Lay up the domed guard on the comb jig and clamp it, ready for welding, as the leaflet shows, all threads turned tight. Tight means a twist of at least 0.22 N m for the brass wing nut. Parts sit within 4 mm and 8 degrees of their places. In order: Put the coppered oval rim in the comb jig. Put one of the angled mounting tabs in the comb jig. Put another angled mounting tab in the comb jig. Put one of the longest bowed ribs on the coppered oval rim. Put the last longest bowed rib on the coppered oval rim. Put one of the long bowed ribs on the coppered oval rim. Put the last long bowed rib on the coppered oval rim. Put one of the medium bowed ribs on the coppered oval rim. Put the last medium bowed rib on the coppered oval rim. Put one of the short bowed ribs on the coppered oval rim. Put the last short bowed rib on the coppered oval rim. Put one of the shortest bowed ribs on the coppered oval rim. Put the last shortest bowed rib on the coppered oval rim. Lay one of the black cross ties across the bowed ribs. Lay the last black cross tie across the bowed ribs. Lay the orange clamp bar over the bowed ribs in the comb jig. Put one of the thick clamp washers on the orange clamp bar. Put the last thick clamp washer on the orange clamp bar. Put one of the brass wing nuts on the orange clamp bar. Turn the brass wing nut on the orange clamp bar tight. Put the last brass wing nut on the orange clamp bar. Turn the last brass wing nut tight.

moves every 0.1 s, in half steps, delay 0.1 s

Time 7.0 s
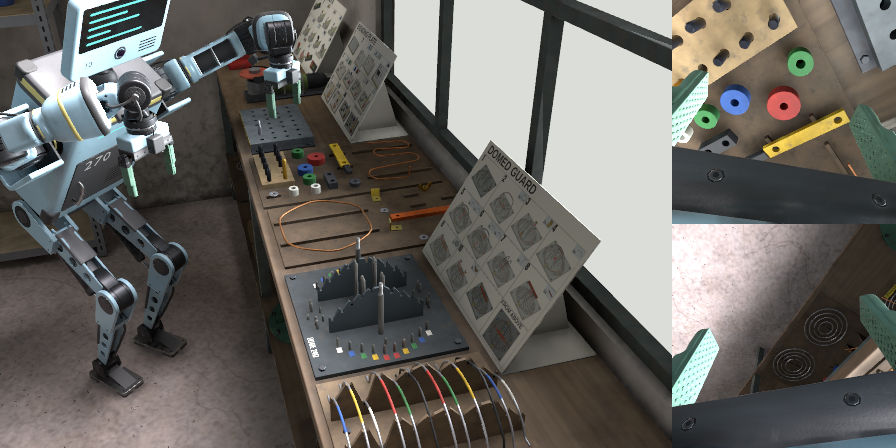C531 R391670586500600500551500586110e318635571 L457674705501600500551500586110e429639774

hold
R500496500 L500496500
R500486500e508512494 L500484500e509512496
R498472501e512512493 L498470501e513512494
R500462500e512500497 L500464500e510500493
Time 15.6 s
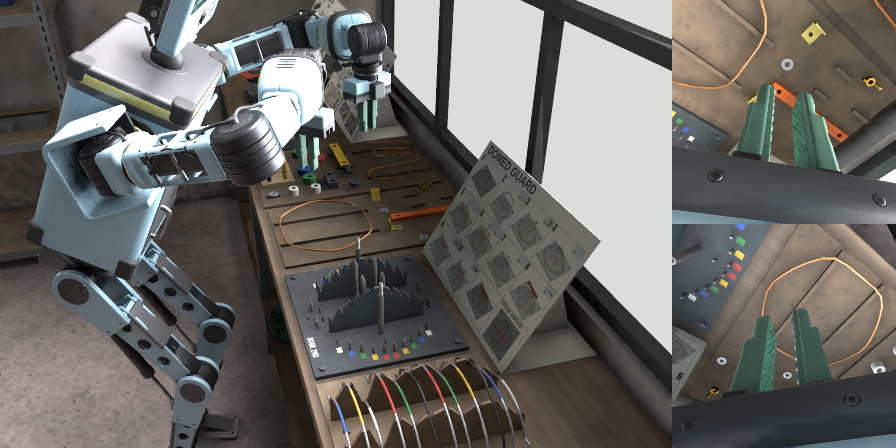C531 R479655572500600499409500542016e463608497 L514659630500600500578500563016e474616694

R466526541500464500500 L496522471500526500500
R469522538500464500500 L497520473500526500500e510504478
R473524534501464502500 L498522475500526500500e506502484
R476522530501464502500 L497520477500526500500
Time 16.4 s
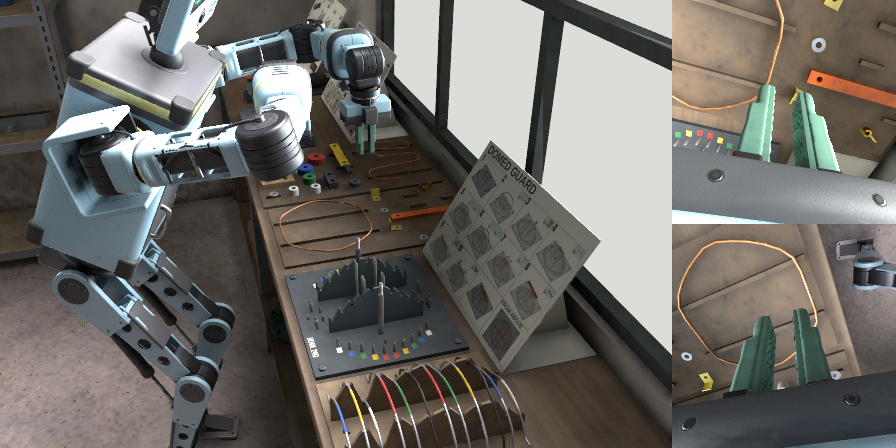C531 R467665588500600499401500488016e470613511 L513668618500600500596500529016e478621686

R468550541500484500500 L495558465500502500500
R470568537500492500500e517546543 L497560477
R479578527 L498554490
R489568514 L498540496
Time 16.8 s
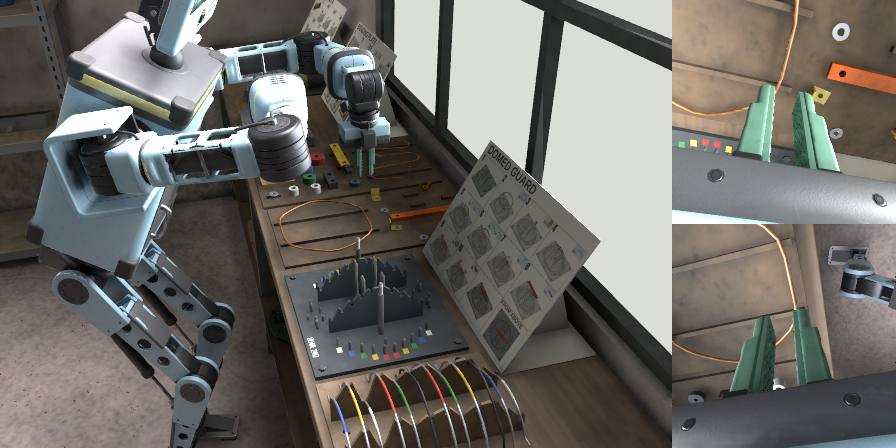C531 R461676595500600500403500474016e473620519 L512680611500600500597500526016e480627681

R497546503 L501524497
R500524500 L500514500
hold
hold
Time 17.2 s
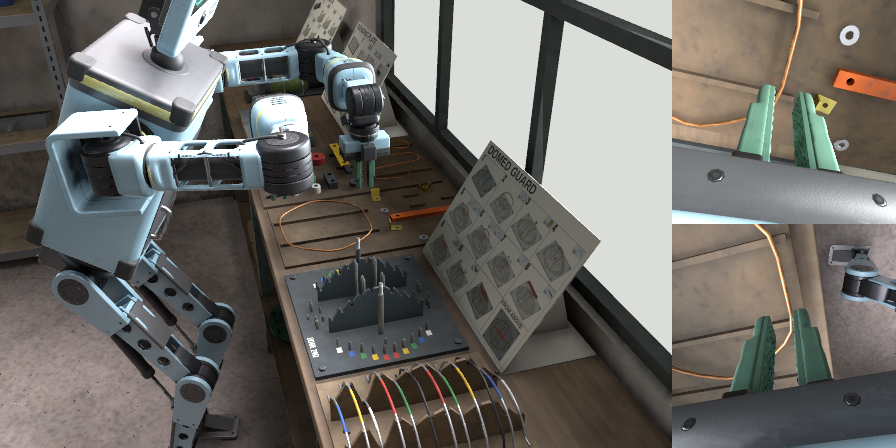C531 R460687597500600500403500474016e474627521 L512687611500600500597500526016e480631681

hold
R498514501 L503514501
R497534503 L506532504500502500500
R499558507 L506556504
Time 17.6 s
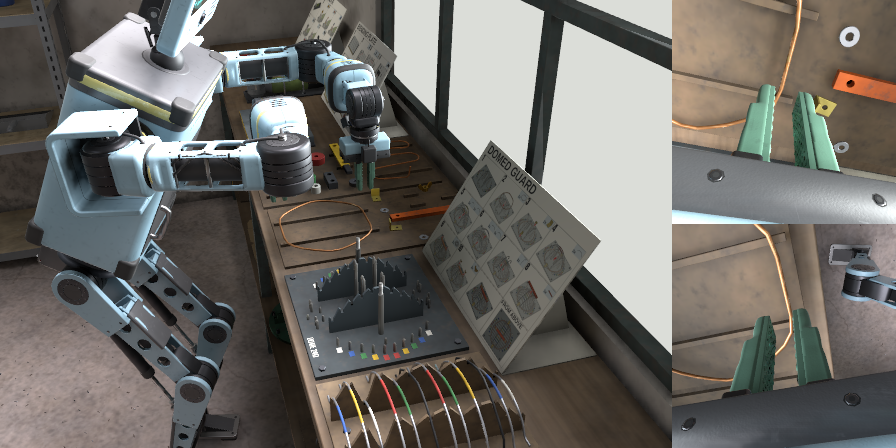C531 R459689597500600500403500474016e474627521 L512689611500600500597500525016e480631681

R501574506 L504572505
R499576503 L502576504
R500568500e498534505 L501566502
R500550500 L499548498
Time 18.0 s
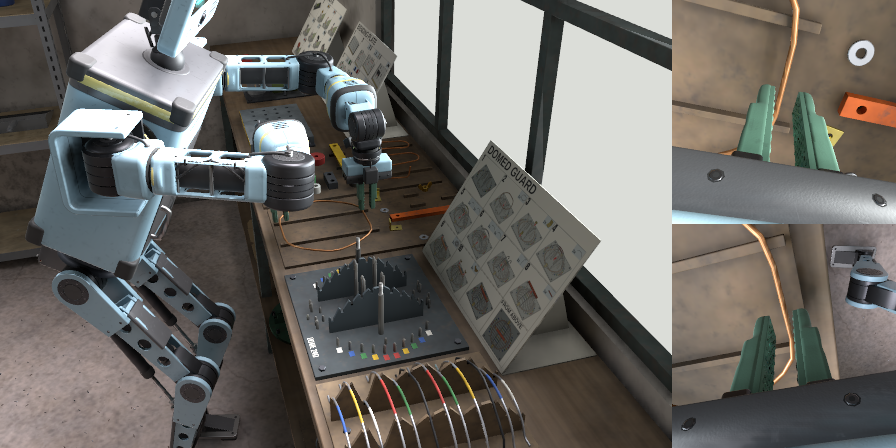C531 R459704598500600500403500474016e475636523 L513704612500600500597500525016e480639681

R500534500 L499530498
R500516500 L500516500
hold
R500500500
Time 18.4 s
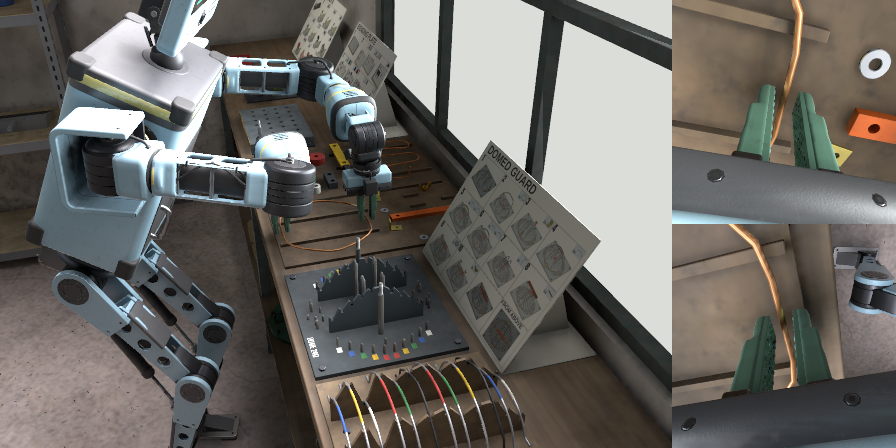C531 R459711598500600500403500474016e474640524 L513710612500600500597500525016e480643680

hold
hold
R502502499 L499502503
R501504497500500500484 L499504503500500500484
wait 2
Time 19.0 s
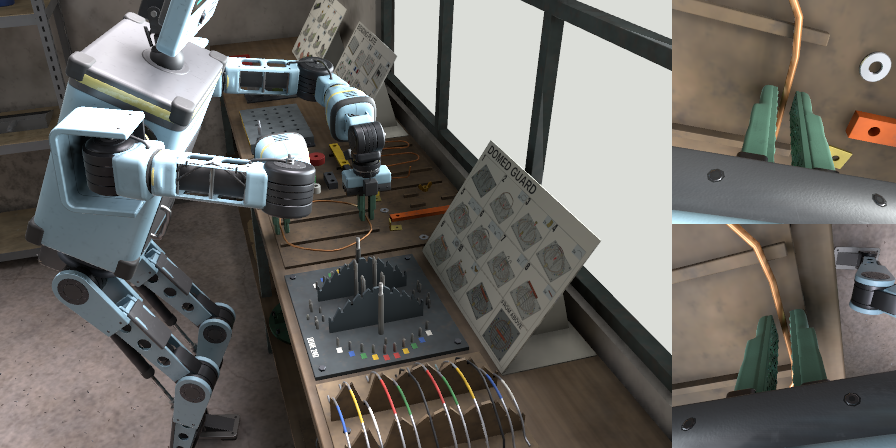C531 R459711598500600500403500474005e474641524 L513710612500600500597500525005e480643680

hold
R500498500 L500498500
R500488500 L500488500
R500474500 L500474500
R498456501 L500456500
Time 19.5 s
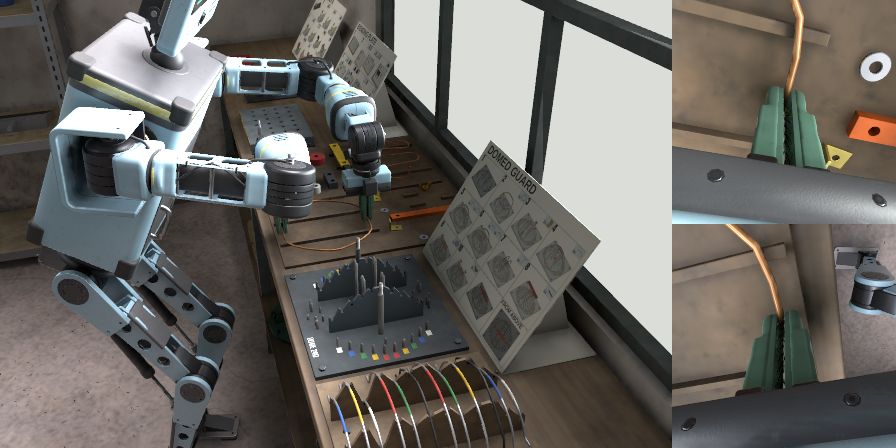C531 R459710598500600500403500474004e474640523 L513709612500600500597500525004e480643680

R498440501 L500440500
R501422502 L503422501e502456505
R500412500 L503414501e501450506
R498414501 L500414500e501454502
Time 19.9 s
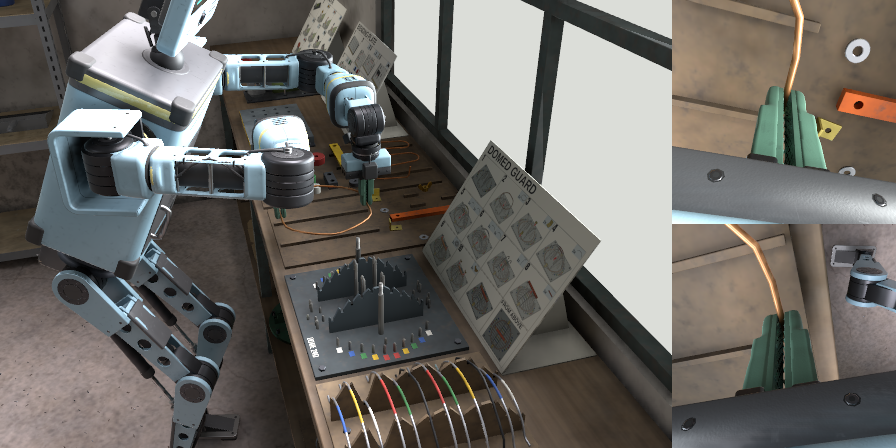C531 R459698598500600500403500475004e475633523 L513697612500600500597500525004e480636681

R498424501 L500424500e500462500
R500444500 L502442499e500472500
R500462500 L504460498
R497482499 L502482499
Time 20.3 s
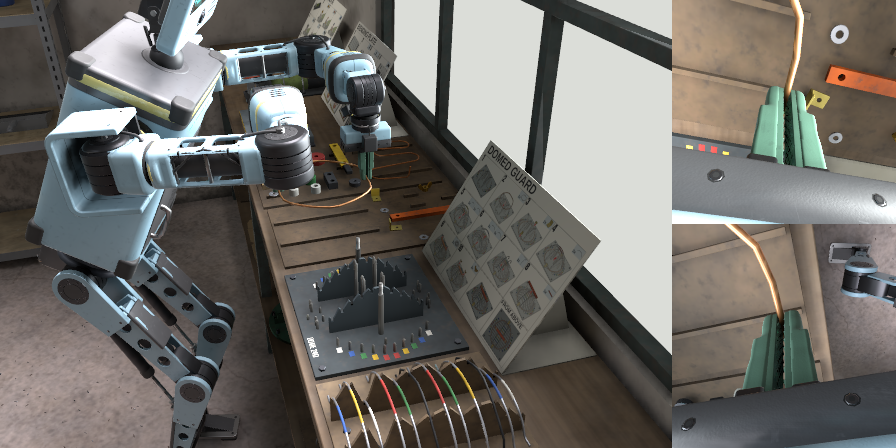C531 R459681598500600500403500475004e474624522 L512680612500600500597500525004e480628682

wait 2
L503500501
hold
B501498500
B502495500
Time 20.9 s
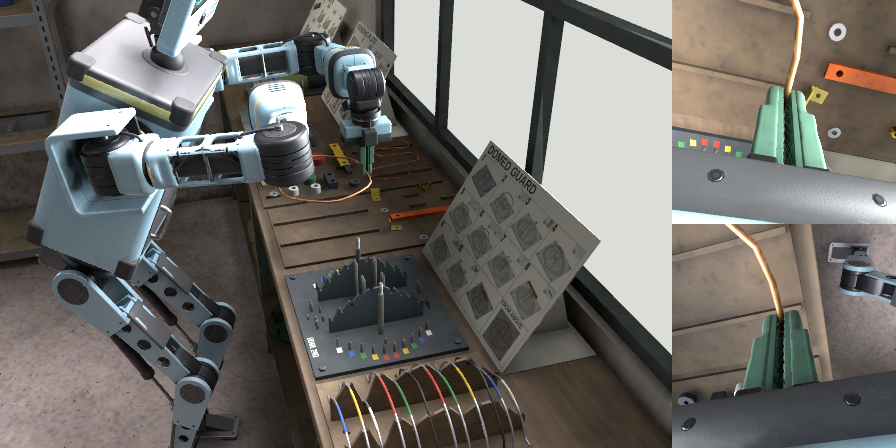C531 R459679598500600500403500475004e474622522 L512678612500600500597500525004e480627682

B504490500
R499502498 B505486500
B507482500
B508479500
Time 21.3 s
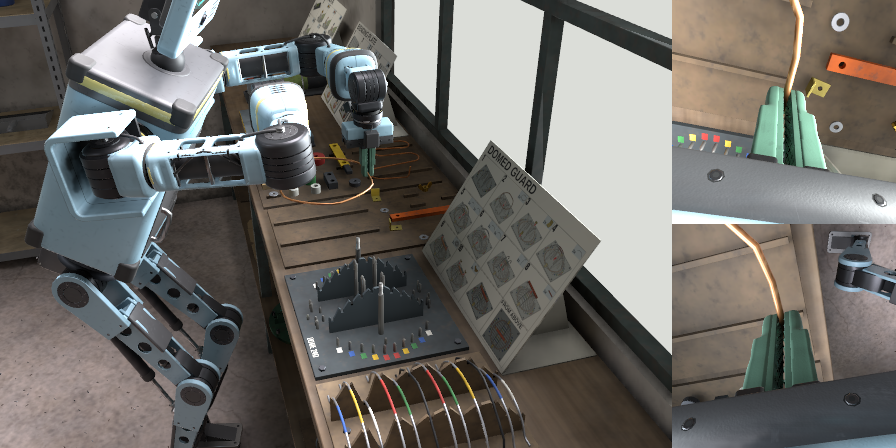C531 R461679594501600500403500475004e475622518 L514678609500600500597500525004e481627678

B510476500
B511473500
B512470500
B512468500
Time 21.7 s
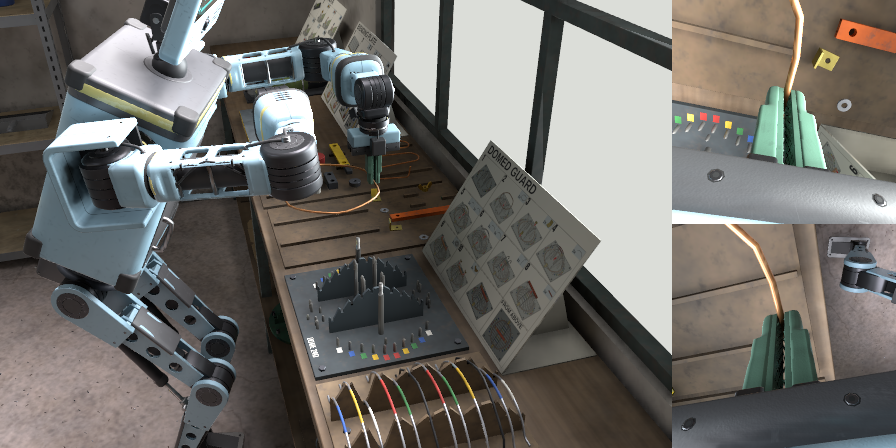C531 R464679584501600500403500475004e479622508 L517678598500600500597500525004e485627667

B513466500
B514464500
B515463500
B515462500
